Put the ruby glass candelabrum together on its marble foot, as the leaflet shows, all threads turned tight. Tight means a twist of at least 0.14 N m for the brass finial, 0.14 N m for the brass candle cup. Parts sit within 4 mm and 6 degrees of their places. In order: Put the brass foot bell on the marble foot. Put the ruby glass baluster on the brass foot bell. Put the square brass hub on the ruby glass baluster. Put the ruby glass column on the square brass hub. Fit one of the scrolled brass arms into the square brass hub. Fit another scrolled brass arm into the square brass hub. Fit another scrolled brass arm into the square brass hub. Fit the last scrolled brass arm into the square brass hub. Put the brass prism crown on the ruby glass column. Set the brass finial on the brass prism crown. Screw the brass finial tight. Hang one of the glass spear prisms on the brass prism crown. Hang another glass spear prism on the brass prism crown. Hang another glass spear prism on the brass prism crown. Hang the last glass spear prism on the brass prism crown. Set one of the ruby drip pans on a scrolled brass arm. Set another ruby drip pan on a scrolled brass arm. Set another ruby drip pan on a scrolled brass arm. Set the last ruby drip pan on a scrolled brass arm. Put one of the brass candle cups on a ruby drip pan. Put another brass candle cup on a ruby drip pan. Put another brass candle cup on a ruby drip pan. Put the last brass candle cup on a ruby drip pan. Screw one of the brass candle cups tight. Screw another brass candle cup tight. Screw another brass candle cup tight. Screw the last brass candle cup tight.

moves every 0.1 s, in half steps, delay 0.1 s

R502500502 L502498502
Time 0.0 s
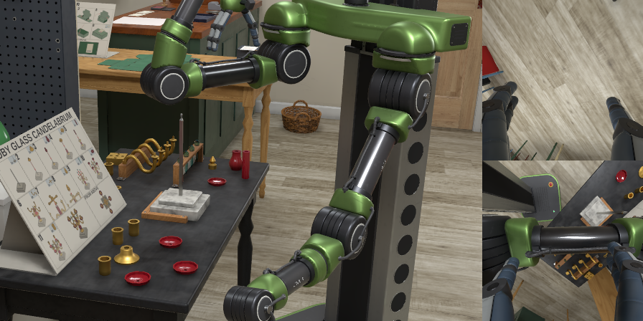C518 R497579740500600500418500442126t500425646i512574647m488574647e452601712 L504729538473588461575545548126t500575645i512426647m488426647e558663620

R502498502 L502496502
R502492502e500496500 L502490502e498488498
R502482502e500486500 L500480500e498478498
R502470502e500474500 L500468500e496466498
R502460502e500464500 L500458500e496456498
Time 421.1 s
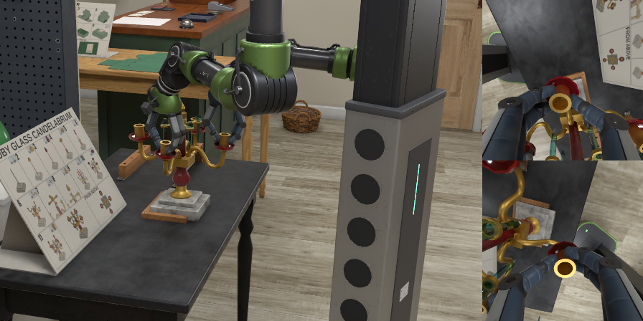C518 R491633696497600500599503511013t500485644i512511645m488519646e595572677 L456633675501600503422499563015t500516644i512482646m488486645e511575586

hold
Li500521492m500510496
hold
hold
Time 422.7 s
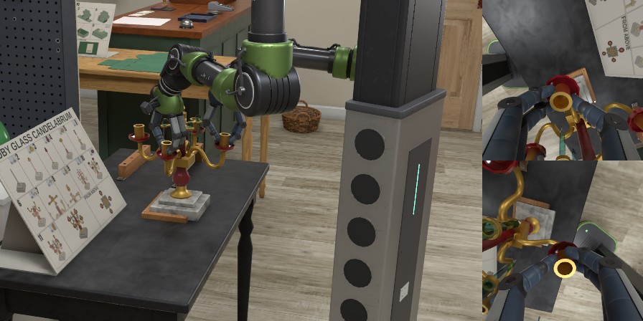C518 R491633696497600501599503511015t500484645i512512645m488520647e595572677 L457633674501600504426498567016t500517644i512481646m488488645e512575584

Rt500497500i500503500m500503500 Lt500502500i500496500m500497500
Rt500497500i500504500m500504500 Lt500503500i500495500m500496500
Rt500491500i500513501m500507500 Lt500507500i500494500m500488500
Rm500504500 Lt500509500m500487501
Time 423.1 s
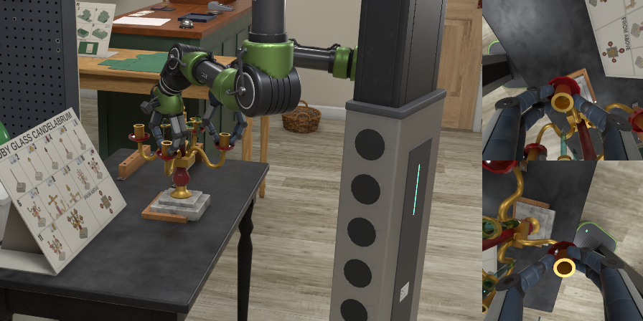C518 R491633696497600501599503511022t500480645i512515645m488523647e595572677 L457633674501600504426498567024t500522645i512477646m488484645e512575584

Lt500507501m500491501
R502498499 L502498499t500502501
R502494499 L502494499
R502478499 L502480499
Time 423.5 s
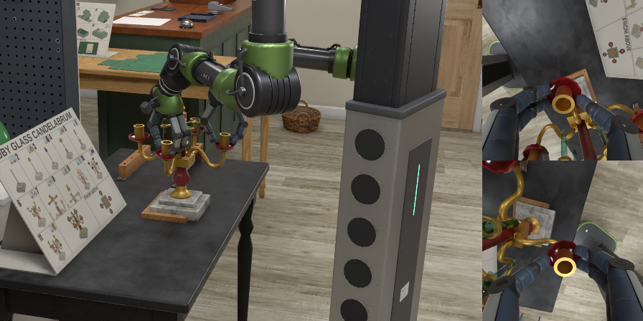C518 R491633696497600501599503511037t500473645i512526646m488526647e595572677 L457633674501600504426498567038t500529645i512474646m488474646e512575584

R503458501 L501462497
R508440509498506497500 L499446491501496497500
R520434522498514494500 L497440478500488493500
R541444552496526488500 L491446448501474484500
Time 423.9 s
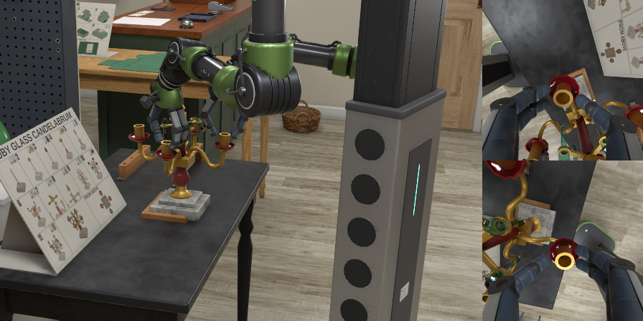C518 R492626696497600500600503509037t500472645i512526646m488526647e595572676 L457627673502600504425499566037t500528646i512474646m488474646e512575584

R560458580497536482500 L483458417501460477500
R577474600498540480500 L478476391502452474500
R585486609501542477500 L476488378499450474500
R589496611501540477500 L477498379497452475500
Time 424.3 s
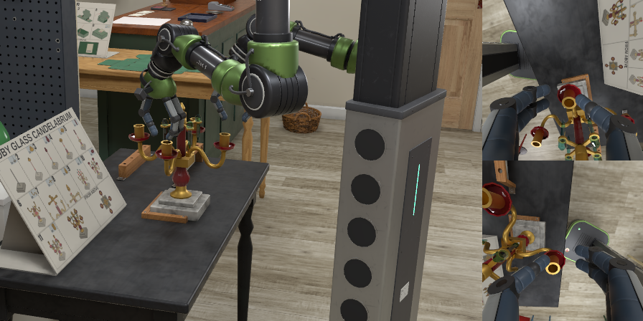C518 R502619709506600498599494490037t500472645i512526646m488526647e593572671 L454620660513599507413508549037t500528646i512474646m488474646e518574581

R590502613504540478500 L479502386495458479500
R590504613505540479500 L482504408495466482500
R592508611508538480500 L489504432495476486500
R590508605509536482500 L494502460
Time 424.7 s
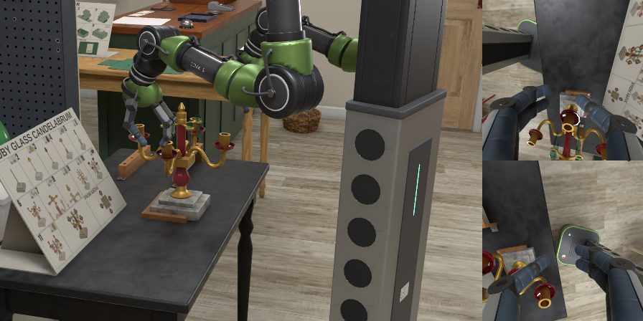C518 R516619728517599497593483468037t500472645i512526646m488526647e587573667 L451620642523597509406520527037t500528646i512474646m488474646e523573581

R587510598513534484500
R572506579514528488500
R557506558511520492500
R534502532508512494500
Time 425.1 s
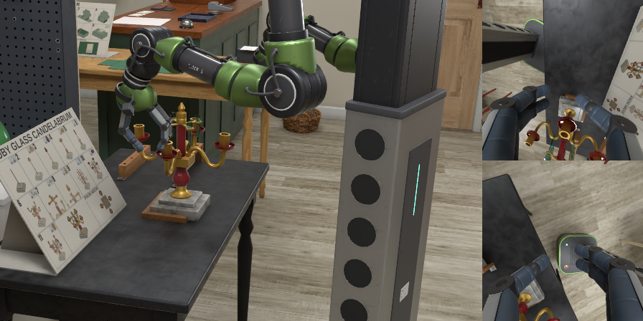C518 R530621743524597498584478450037t500472645i512526646m488526647e582573667 L451621639525596509405523523037t500528646i512474646m488474646e524573581

R517502515
R505500504
hold
hold
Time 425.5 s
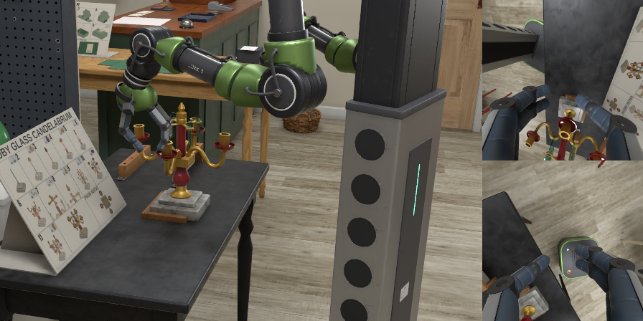C518 R533621746526597500581478446037t500472645i512526646m488526647e582573667 L451621639525596509405522523037t500528646i512474646m488474646e524573581

hold
hold
hold
hold
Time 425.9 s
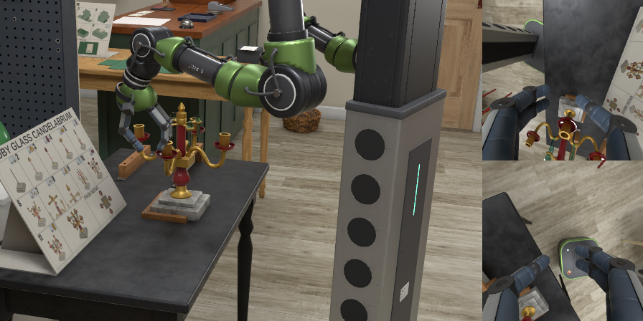C518 R533621746526597500581478446037t500472645i512526646m488526647e582573667 L451621639525596509405522523037t500528646i512474646m488474646e524573581

hold
hold
hold
hold
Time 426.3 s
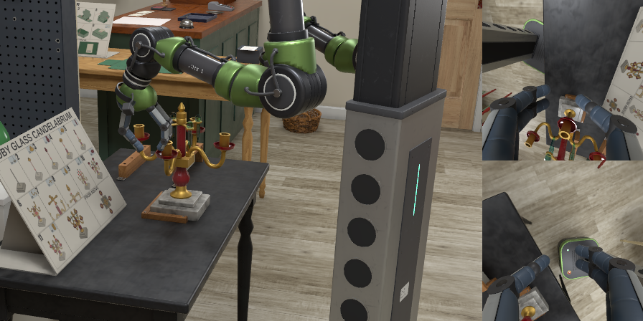C518 R533621746526597500581478446037t500472645i512526646m488526647e582573667 L451621639525596509405522523037t500528646i512474646m488474646e524573581

done
